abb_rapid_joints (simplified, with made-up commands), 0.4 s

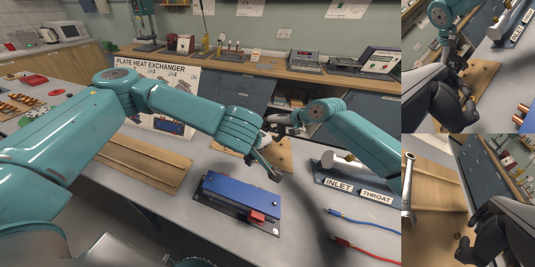R joints 83 22 -68 66 72 -60 -7, 660 -87 28, 0 0 -100, 70 71 0, 12, tips 17 28 106, 18 66 107, 6 44 74. L joints 103 20 -92 121 50 -79 83, 460 -30 94, 7 -6 -100, -92 39 -9, 2, tips 18 -34 106, 19 -57 108, 6 -44 67. Torso joints 240. Base. Head 22 44. Camera 172 31 438, 67 27 -69, 38 -93 0
T_ROB_R: MoveAbsJ [82.9,21.9,-67.5,66.0,72.4,-59.9,-6.8], v10, fine, tool0;
T_ROB_R: g_MoveTo 12.0;
T_ROB_R: Set_thumb [17.0,27.8,106.0];
T_ROB_R: Set_index [17.6,66.1,107.5];
T_ROB_R: Set_middle [6.1,43.6,74.2];
T_ROB_L: MoveAbsJ [102.5,19.8,-91.6,120.5,49.5,-79.2,82.7], v10, fine, tool0;
T_ROB_L: g_MoveTo 1.7;
T_ROB_L: Set_thumb [17.6,-33.8,106.4];
T_ROB_L: Set_index [18.8,-56.9,108.1];
T_ROB_L: Set_middle [6.4,-44.0,67.1];
Set_torso [239.9];
Set_base [0.0,0.0,0.0];
Set_head [22.1,44.0];

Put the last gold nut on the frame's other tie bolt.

T_ROB_R: MoveAbsJ [80.6,21.6,-67.9,65.6,71.5,-57.8,-7.7], v80, fine, tool0;
T_ROB_R: g_MoveTo 11.8;
T_ROB_R: Set_thumb [17.0,28.4,106.0];
T_ROB_R: Set_index [17.2,66.3,107.7];
T_ROB_R: Set_middle [6.1,43.3,73.6];
T_ROB_L: MoveAbsJ [105.1,33.5,-88.4,132.9,57.0,-83.2,81.8], v300, fine, tool0;
T_ROB_L: g_MoveTo 0.0;
T_ROB_L: Set_thumb [17.6,-37.7,104.5];
T_ROB_L: Set_index [19.4,-52.9,106.1];
T_ROB_L: Set_middle [6.4,-44.4,64.3];
Set_base [-0.2,0.0,0.0];
